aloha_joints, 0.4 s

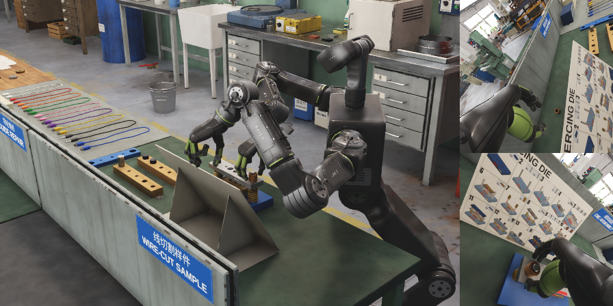R joints 106 17 -95 126 66 -70 80, 343 70 134, 0 1 -100, 79 61 0, 42, tips 15 18 124, 23 75 126, 6 75 125, -10 41 64, -22 40 57. L joints 94 72 -44 103 83 -106 26, 419 402 330, 0 0 -100, -100 -1 0, 31, tips 15 -24 124, 23 -70 126, 6 -70 125, -10 -40 66, -21 -39 59. Torso joints 368. Base. Camera 109 1692 939, 17 -90 -41, -98 -17 -3
[1.632, 1.264, -0.767, 1.796, 1.449, -1.845, 0.449, 0.33, 0.015, -0.024, 0.124, 0.023, -0.070, 0.126, 0.006, -0.070, 0.125, -0.010, -0.040, 0.066, -0.021, -0.039, 0.059, 1.856, 0.297, -1.657, 2.203, 1.146, -1.222, 1.395, 0.44, 0.015, 0.018, 0.124, 0.023, 0.075, 0.126, 0.006, 0.075, 0.125, -0.010, 0.041, 0.064, -0.022, 0.040, 0.057, 0.368, 0.000, 0.000, 0.000]

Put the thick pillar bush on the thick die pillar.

[1.610, 1.272, -0.766, 1.778, 1.460, -1.814, 0.401, 0.48, 0.015, -0.016, 0.124, 0.023, -0.078, 0.126, 0.006, -0.078, 0.125, -0.010, -0.040, 0.066, -0.021, -0.039, 0.059, 1.876, 0.300, -1.632, 2.194, 1.184, -1.229, 1.376, 0.44, 0.015, 0.018, 0.124, 0.023, 0.075, 0.126, 0.006, 0.075, 0.125, -0.010, 0.040, 0.065, -0.021, 0.040, 0.059, 0.368, 0.000, 0.000, 0.000]
